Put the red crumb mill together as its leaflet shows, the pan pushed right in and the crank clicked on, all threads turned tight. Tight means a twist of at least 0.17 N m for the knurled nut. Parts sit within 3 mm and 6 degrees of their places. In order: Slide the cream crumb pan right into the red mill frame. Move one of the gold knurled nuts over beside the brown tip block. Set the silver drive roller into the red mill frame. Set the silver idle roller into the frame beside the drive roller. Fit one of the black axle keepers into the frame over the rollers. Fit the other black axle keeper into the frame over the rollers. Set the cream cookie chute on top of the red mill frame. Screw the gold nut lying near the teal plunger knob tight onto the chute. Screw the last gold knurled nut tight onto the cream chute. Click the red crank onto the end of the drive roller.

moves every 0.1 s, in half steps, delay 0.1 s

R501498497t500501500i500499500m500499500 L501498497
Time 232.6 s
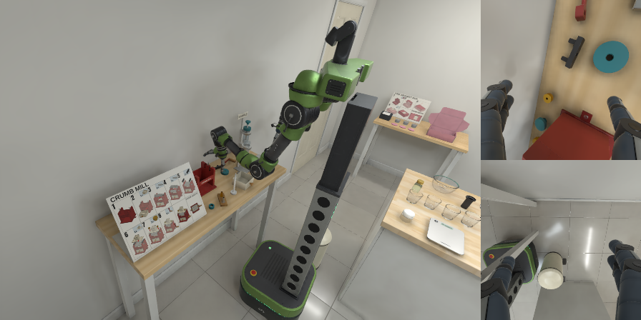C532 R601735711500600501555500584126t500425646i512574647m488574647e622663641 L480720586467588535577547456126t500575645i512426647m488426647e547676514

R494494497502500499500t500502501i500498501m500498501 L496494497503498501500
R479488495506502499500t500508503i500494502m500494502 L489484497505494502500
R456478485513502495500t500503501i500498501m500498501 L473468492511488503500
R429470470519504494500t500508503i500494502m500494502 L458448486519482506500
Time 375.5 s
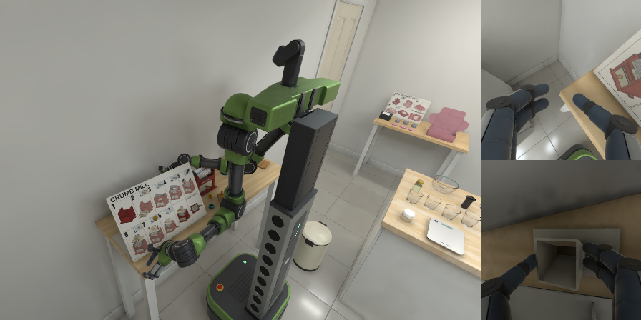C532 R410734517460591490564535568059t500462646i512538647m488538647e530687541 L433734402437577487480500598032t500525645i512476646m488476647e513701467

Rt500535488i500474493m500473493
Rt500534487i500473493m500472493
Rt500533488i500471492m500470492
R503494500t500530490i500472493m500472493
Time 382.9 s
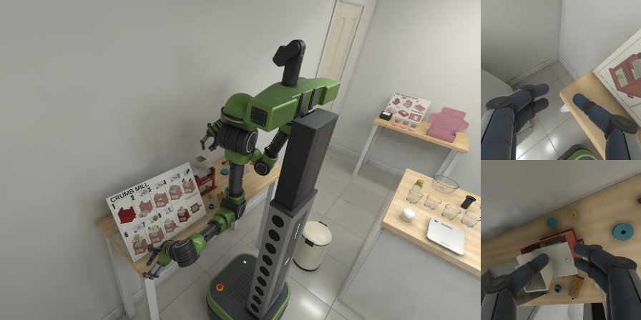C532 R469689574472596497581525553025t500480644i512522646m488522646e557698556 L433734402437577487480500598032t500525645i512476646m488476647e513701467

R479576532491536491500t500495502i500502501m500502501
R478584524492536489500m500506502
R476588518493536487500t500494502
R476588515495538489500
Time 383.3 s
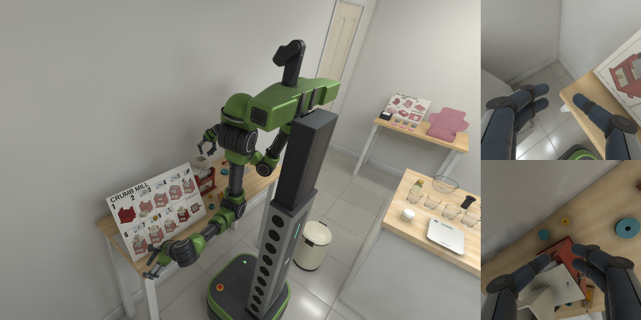C532 R466702579477597497591522535029t500476645i512523646m488523646e559699555 L433734402437577487480500598032t500525645i512476646m488476647e513701467

R479586515496538491500
R482580516497538492500
R481576519499538491500
R481572521500536493500
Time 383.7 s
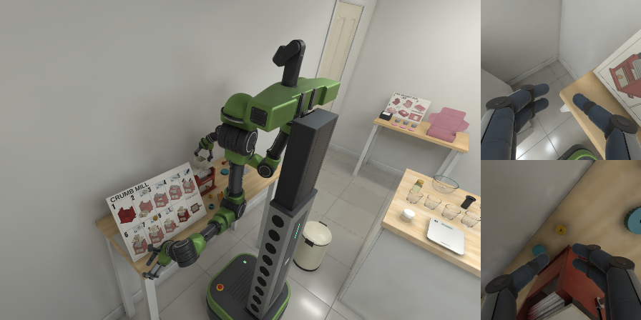C532 R462717582483599498598517512031t500475645i512523646m488523646e561699553 L433734402437577487480500598032t500525645i512476646m488476647e513701467

R484564519499530496500
R489552513502520499500
R496534508
R500516503501504502500
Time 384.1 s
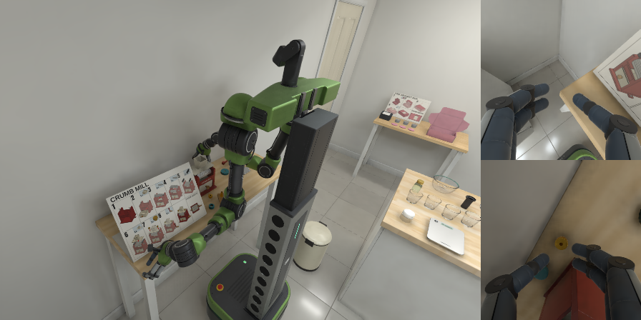C532 R459729585486599501599514495031t500475645i512523646m488523646e561699552 L433734402437577487480500598032t500525645i512476646m488476647e513701467

hold
hold
R503500500500500500500
hold
R502504499
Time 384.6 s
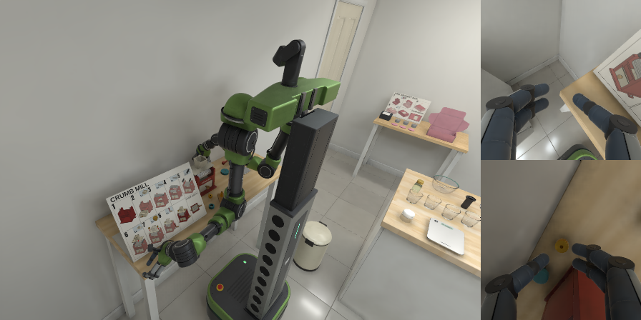C532 R459729585486599501599514494031t500475645i512523646m488523646e561699552 L433734402437577487480500598032t500525645i512476646m488476647e513701467

R500510500
R497524500
R496538501
R496544501
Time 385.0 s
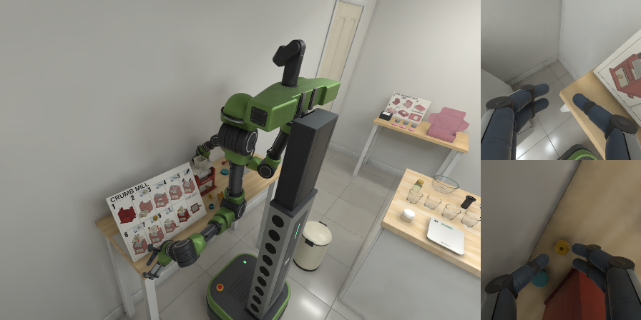C532 R458733585486599501599514494031t500475645i512523646m488523646e561699552 L433734402437577487480500598032t500525645i512476646m488476647e513701467

R496542501
R497532500
R499522498
R500512500
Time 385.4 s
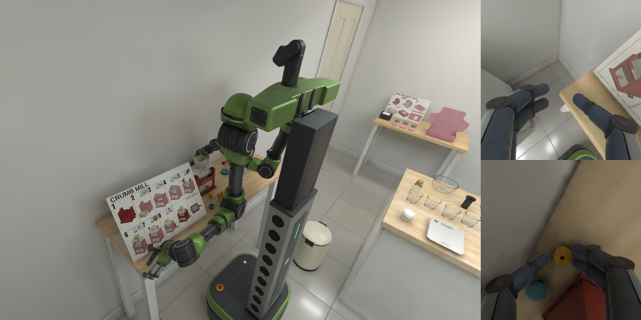C532 R457740585486599501599514494031t500475645i512523646m488523646e562699552 L433734402437577487480500598032t500525645i512476646m488476647e513701467

hold
hold
hold
Rt500508500i500492500m500492500
Rt500502500i500499500m500499500
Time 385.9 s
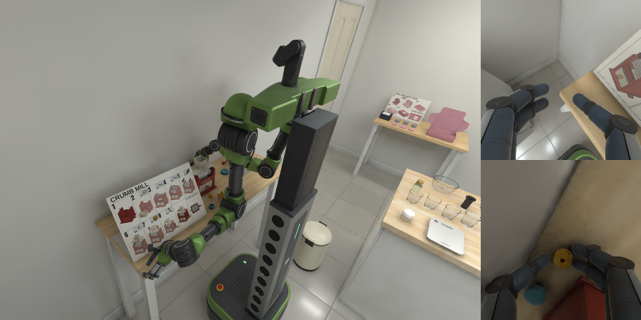C532 R457740585486599501599514494031t500475645i512523646m488523646e562699552 L433734402437577487480500598032t500525645i512476646m488476647e513701467

Rt500506498i500495499m500496499
Rt500505500i500495500m500495500
Rt500504500i500495500m500496500
Rt500500501m500500501
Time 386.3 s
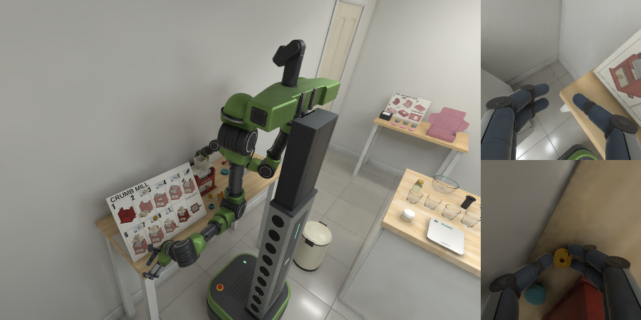C532 R457740585486599501599514494018t500482645i512517647m488518647e562699552 L433734402437577487480500598032t500525645i512476646m488476647e513701467

Rt500501500i500499500m500499500
Rt500506497i500496498m500495498
R502500499t500511495i500493497m500491497
Rt500509497i500494498m500493498
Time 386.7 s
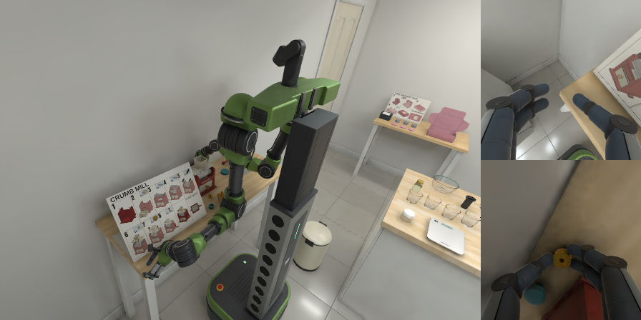C532 R457740585486599501599514494017t500483645i512516646m488518647e562699552 L433734402437577487480500598032t500525645i512476646m488476647e513701467

R503496498m500492498
R503488500
R503476500m500492497
R503460500
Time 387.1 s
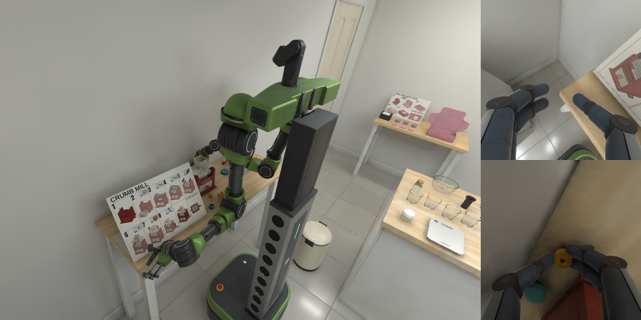C532 R457740585486599501599514494016t500484645i512516646m488518647e562699552 L433734402437577487480500598032t500525645i512476646m488476647e513701467

R503454500
R503460500
R502474499
R502486499
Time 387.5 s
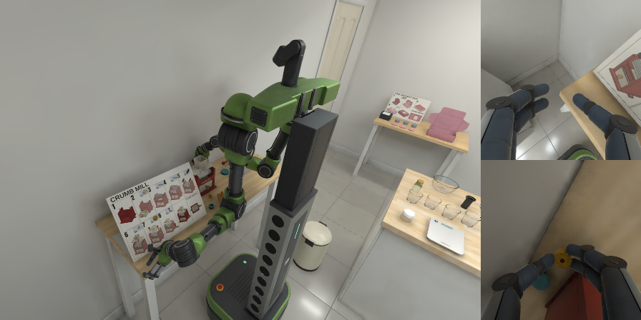C532 R457732585486599501599514494016t500484645i512516646m488518646e560699552 L433734402437577487480500598032t500525645i512476646m488476647e513701467

hold
hold
hold
R503490500
R506478501
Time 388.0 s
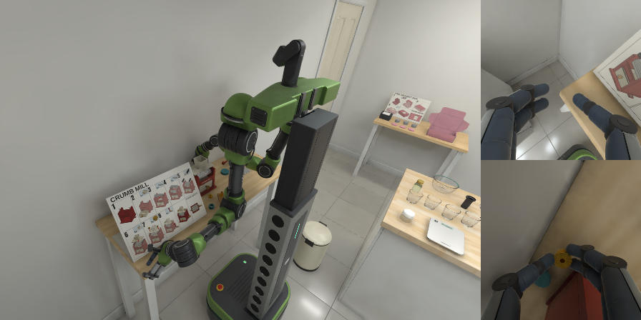C532 R457732585486599501599514494016t500484645i512516646m488518646e560699553 L433734402437577487480500598032t500525645i512476646m488476647e513701467

R510458500503496498500
R516444498509492496500
R526436496517484493500
R535438494523476491500
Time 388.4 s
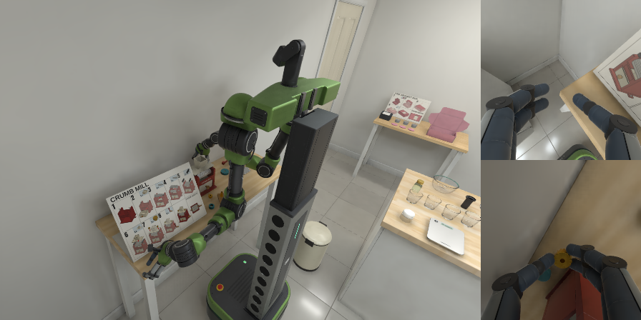C532 R458726585487599503599513497016t500484645i512516646m488518646e559699553 L433734402437577487480500598032t500525645i512476646m488476647e513701467

R538448495527472490500
R538458497531470488500t500508497i500494498m500491497
R534464500531468488500i500493498
R531468502532468489500t500507498i500495498m500492497
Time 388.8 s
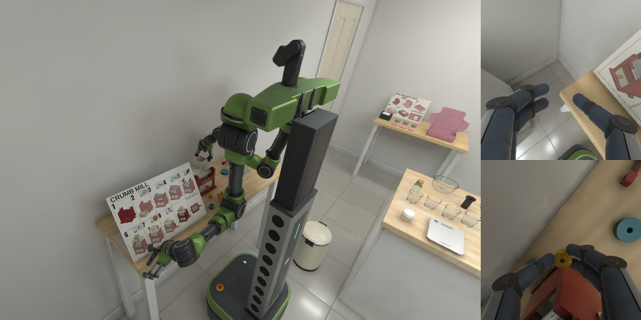C532 R465716585492598519599505516016t500484645i512516646m488518646e560699551 L433734402437577487480500598032t500525645i512476646m488476647e513701467

R528470504530468490500
R524472505530468490500
R521474505530468490500
R519474506529466492500
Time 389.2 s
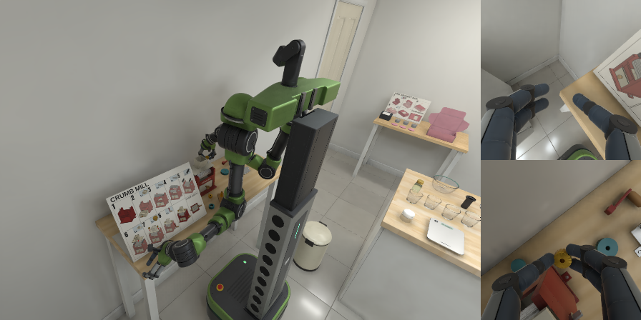C532 R469710586492593536593494536016t500483645i512515646m488518646e562700550 L433734402437577487480500598032t500525645i512476646m488476647e513701467

R515474507529466492500
R512474506529466492500
R508472504530468493500
R505472504530468493500
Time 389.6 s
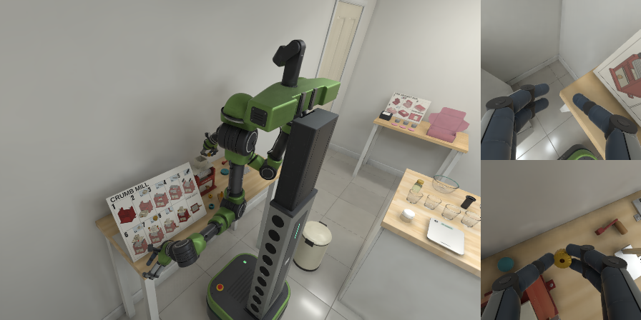C532 R471706587488586550583481552016t500483645i512515646m488517646e564700549 L433734402437577487480500598032t500525645i512476646m488476647e513701467

R504472505530466493500
R502472503530466493500
R498472501530466493500
R497472500530466493500
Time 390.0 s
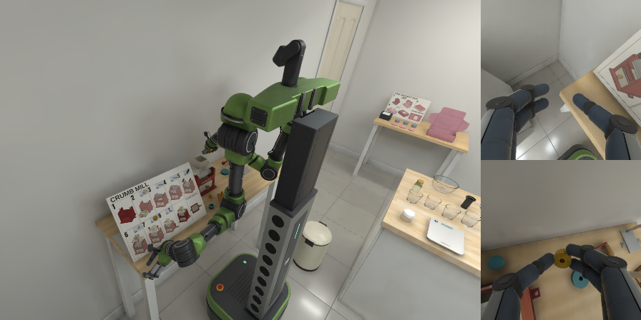C532 R471702588481578560572469562016t500483645i512515646m488517646e564700549 L433734402437577487480500598032t500525645i512476646m488476647e513701467

R494472499530466493500
R493472497528464494500
R492470499528464494500
R490470497527466493500
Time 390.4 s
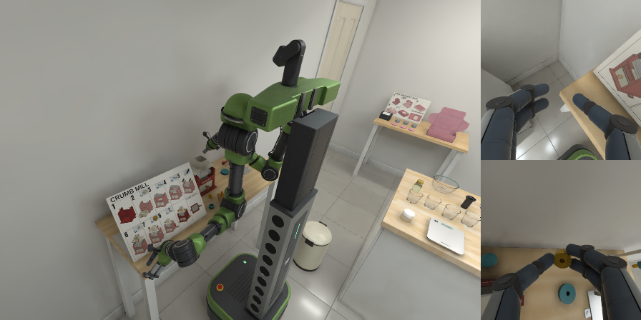C532 R469696588469566569554453570016t500483645i512515646m488517646e565700548 L433734402437577487480500598032t500525645i512476646m488476647e513701467

R488470494528466494500
R487472489528466494500
R486472488528464494500
R486472488528464494500
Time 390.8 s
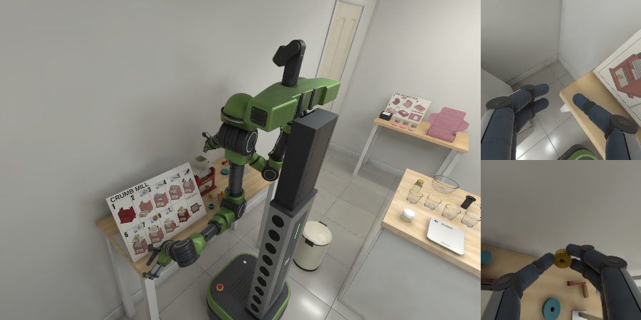C532 R466691587457555571537439570016t500483645i512515646m488517646e566700547 L433734402437577487480500598032t500525645i512476646m488476647e513701467

R485472486528464494500
R484472485528466494500
R483472483528466494500
R483474480528464494500
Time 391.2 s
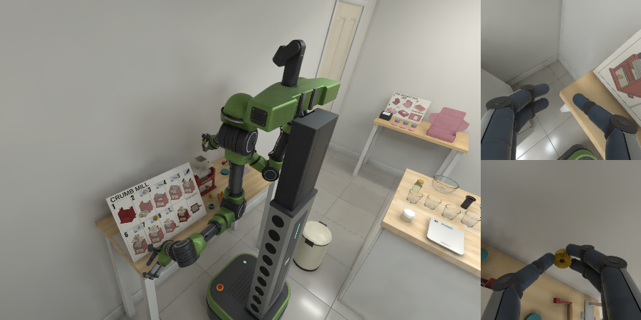C532 R463686585443545569519426565016t500483645i512515646m488517646e565700547 L433734402437577487480500598032t500525645i512476646m488476647e513701467

R482476479527464493500
R484476477527464493500
R484476477528464494500
R484476475526464496500
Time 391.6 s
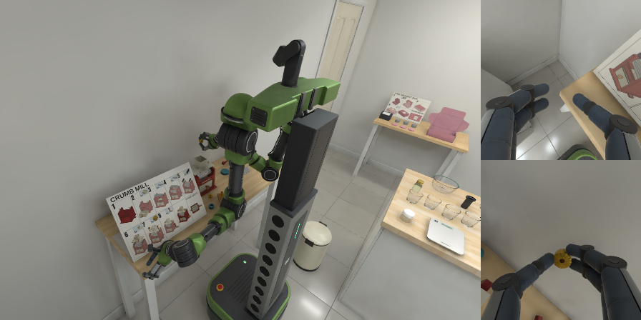C532 R459681581430537562502416554016t500483645i512515646m488517646e564700547 L433734402437577487480500598032t500525645i512476646m488476647e513701467

R484478472526464496500
R484480472528464494500
R486482471528464494500
R485482469528466494500
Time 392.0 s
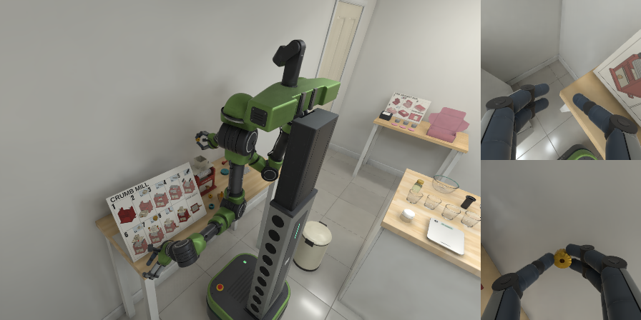C532 R455678576419530550489408538016t500483645i512515646m488517646e564700547 L433734402437577487480500598032t500525645i512476646m488476647e513701467

R487484468527466493500
R487484468527464493500
R488486467528464494500
R488486467528464494500
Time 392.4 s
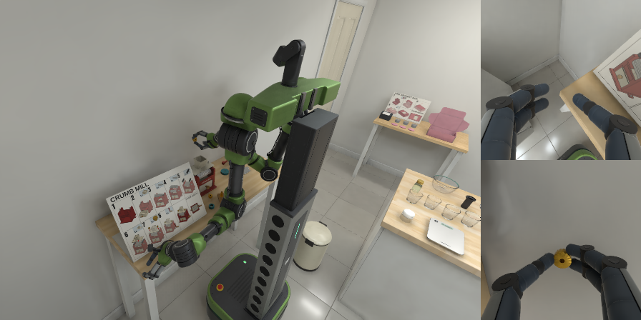C532 R452675570411527536479404518016t500483645i512515646m488517646e562700547 L433734402437577487480500598032t500525645i512476646m488476647e513701467

R490488465528464494500
R491488464527464493500
R491492464527466493500
R493492466527466493500
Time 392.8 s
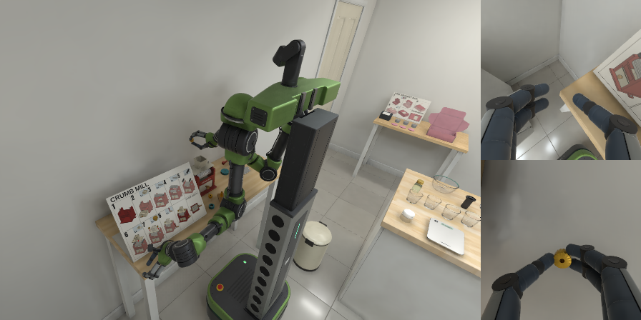C532 R449673564406526522474404499016t500483645i512515646m488517646e561699546 L433734402437577487480500598032t500525645i512476646m488476647e513701467

R494494465528464494500
R496496464528464494500
R497498465528464494500
R498498467527466493500
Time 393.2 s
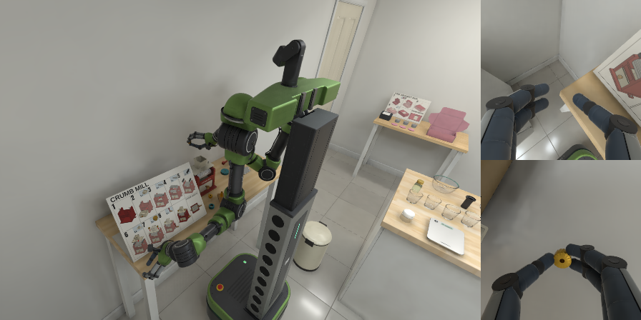C532 R447672557404528504472407474016t500483645i512515646m488517646e559699546 L433734402437577487480500598032t500525645i512476646m488476647e513701467

R498498467527466493500
R501500467527466493500
R502502469529466492500
R502504469530464493500
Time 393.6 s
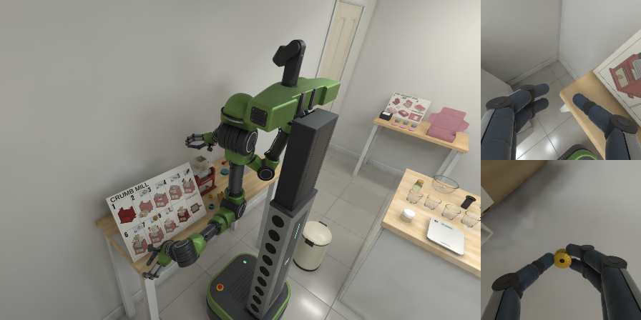C532 R447673550406533489476415454016t500483645i512515646m488517646e557699546 L433734402437577487480500598032t500525645i512476646m488476647e513701467

R503504470530464493500
R505504469527466493500
R506506471529466492500
R506508474529466492500
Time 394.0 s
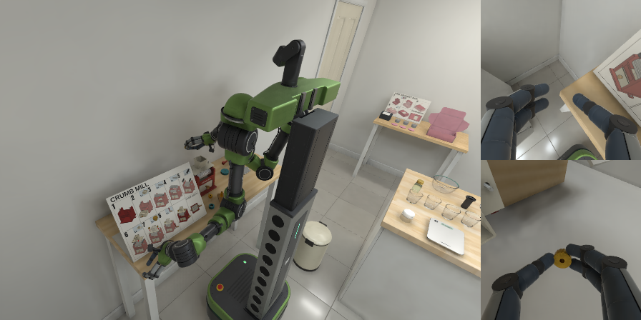C532 R447674545411539477483424437016t500483645i512515646m488517646e555698545 L433734402437577487480500598032t500525645i512476646m488476647e513701467

R508508477529466492500
R509508479529466492500
R509510479529466492500
R508510480529466492500
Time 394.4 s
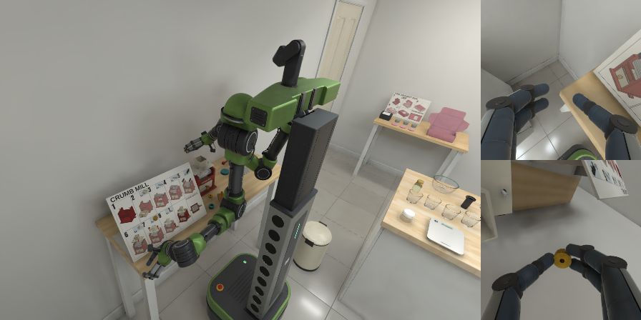C532 R447676541419549467494438422016t500483645i512515646m488517646e553697545 L433734402437577487480500598032t500525645i512476646m488476647e513701467

R509510481529466492500
R509510486530466493500
R511512487530468493500
R511512487530468490500
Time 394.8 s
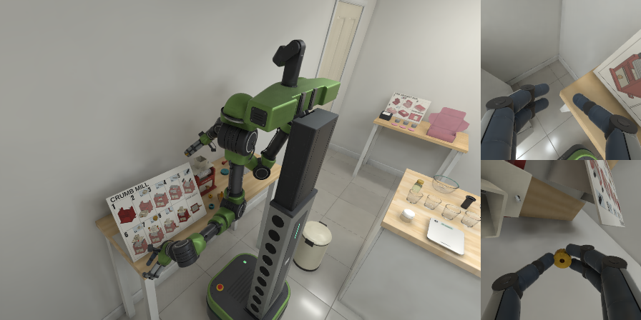C532 R449678537430560461508452413016t500483645i512515646m488517646e550697544 L433734402437577487480500598032t500525645i512476646m488476647e513701467

R510512490530468490500
R510512493530466490500
R510512493530466490500
R509512496530468490500
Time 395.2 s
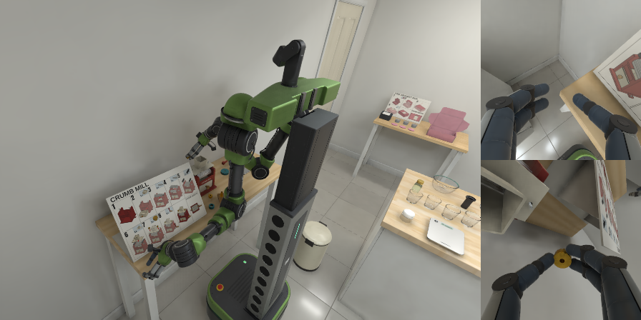C532 R450681535444572460526470408016t500483645i512515646m488517646e547696544 L433734402437577487480500598032t500525645i512476646m488476647e513701467

R510512497530468490500
R510512500530468490500
R510512500530468490500
R508512501530468490500
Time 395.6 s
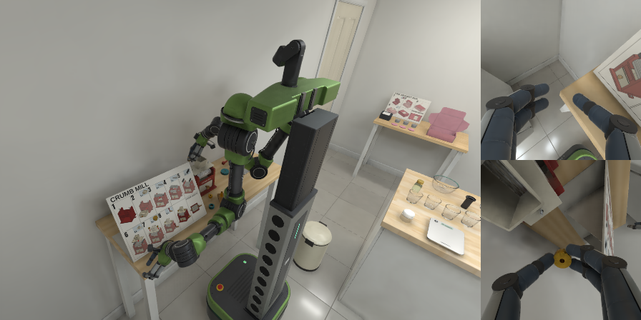C532 R452684535457583465543484411016t500483645i512515646m488517646e545695543 L433734402437577487480500598032t500525645i512476646m488476647e513701467

R507512503530468490500
R506510505529470492500
R505508504520480493500
hold
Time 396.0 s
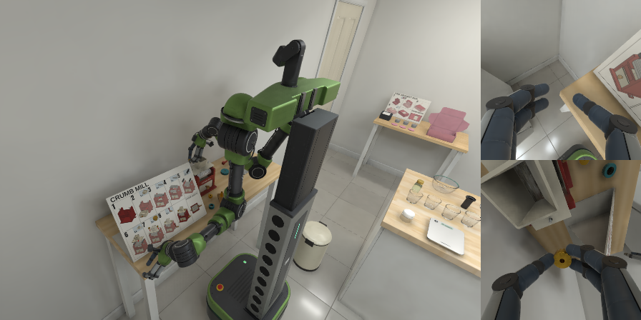C532 R452686535467590472557495418016t500483645i512515646m488517646e544694542 L433734402437577487480500598032t500525645i512476646m488476647e513701467

hold
hold
R504502502510488497500
R504508505521478492500
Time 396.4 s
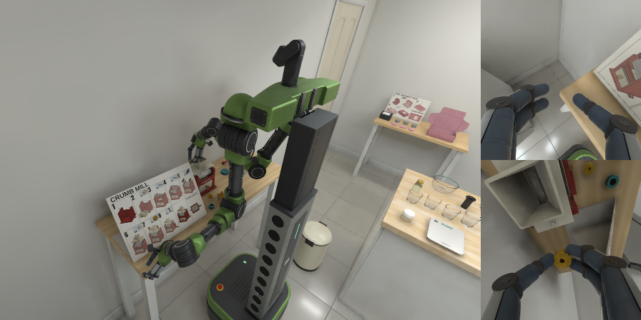C532 R453687535470592475561498421016t500483645i512515646m488517646e543694541 L433734402437577487480500598032t500525645i512476646m488476647e513701467

R503512508529472489500
R501514509532470489500
R501516509532470489500
R501518509532468489500t500508497i500496499
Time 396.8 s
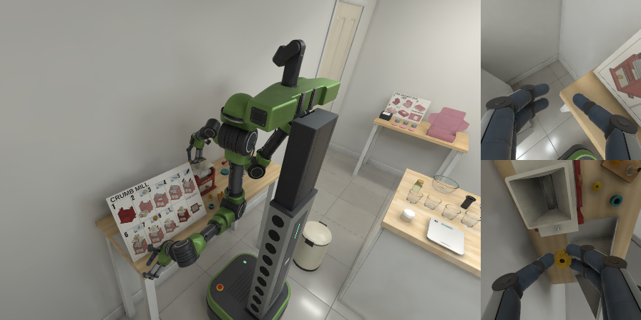C532 R453689537480597486573506432016t500483645i512515646m488517646e541693540 L433734402437577487480500598032t500525645i512476646m488476647e513701467

R501524509529470489500
R499530508527474490500
R499532506520482493500
R501528504512488496500
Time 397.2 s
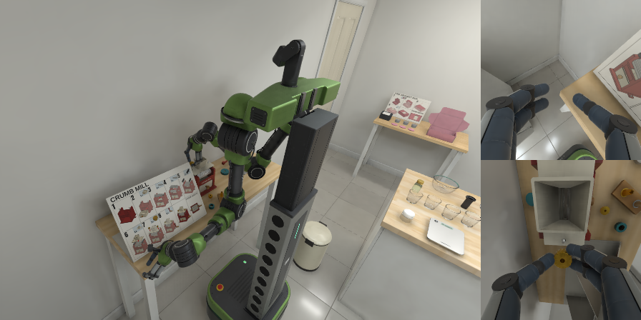C532 R452694539488599501585511448016t500484645i512516646m488518646e542693539 L433734402437577487480500598032t500525645i512476646m488476647e513701467

R503518500
hold
R503500500
hold
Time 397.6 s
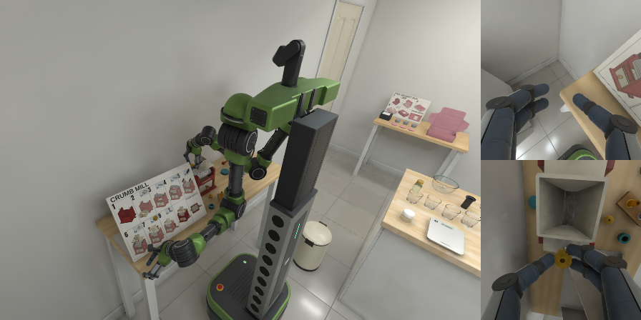C532 R452697539489599504587512451016t500484645i512516646m488518646e543694539 L433734402437577487480500598032t500525645i512476646m488476647e513701467

hold
R503502500
R506506501499502498500
R506512501
R506516501
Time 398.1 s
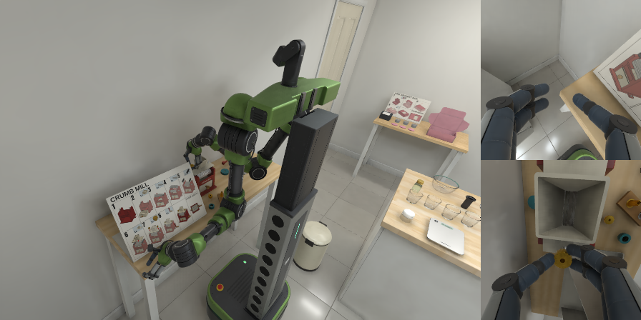C532 R452698539489599504586511451016t500484645i512516646m488518646e544694539 L433734402437577487480500598032t500525645i512476646m488476647e513701467

R503518500500506500500
R503516500500514500500
R503510500500524500500
R503504500500534500500
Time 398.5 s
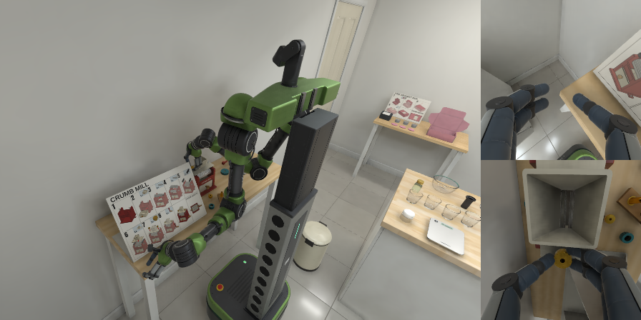C532 R453701539490599504584511446016t500484645i512516646m488518646e545694539 L433734402437577487480500598032t500525645i512476646m488476647e513701467

R503502500500540500500
R503500500501542502500
R503500500501542502500
R503500500500544500500
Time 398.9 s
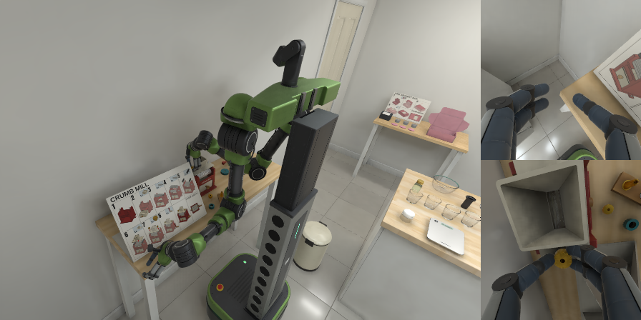C532 R453702539491599507566511426016t500484645i512516646m488518646e542693537 L433734402437577487480500598032t500525645i512476646m488476647e513701467

R503502500500542500500t500508497i500494498m500490497
R503502500500538500500
R503502500500530500500t500510496i500493497m500489496
R503502500500522500500i500493498m500488496
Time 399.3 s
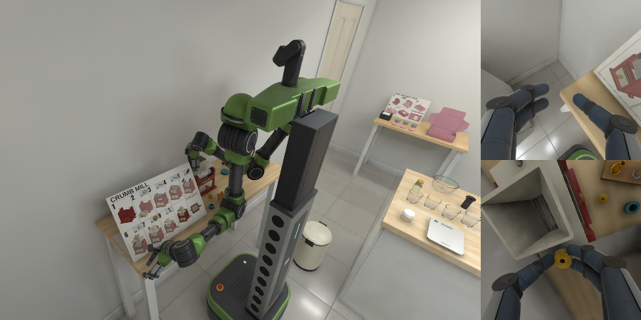C532 R453702539493599508549511414015t500484644i512515646m488518646e539692536 L433734402437577487480500598032t500525645i512476646m488476647e513701467

hold
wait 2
Rt500507497i500495498m500491497
Rt500503499i500498499m500497499
Rt500499500i500501500m500501500
